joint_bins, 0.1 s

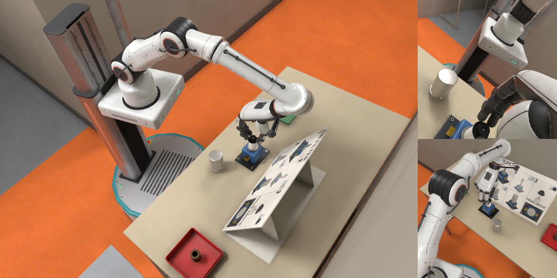R joints 9 47 62 -47 137 135, 607 -87 137, 0 1 -100, -96 26 0, 27, tips 20 42 177, 34 89 178, 8 91 179, -14 61 80, -31 59 72. Torso joints 546. Base. Camera 809 -790 1103, -29 53 -80, 92 38 -9

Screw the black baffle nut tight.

120 122 138 117 116 107 54 128 128 128 128 128 128 128 128 128 128 127 129 128 128 130 128 128 128 128
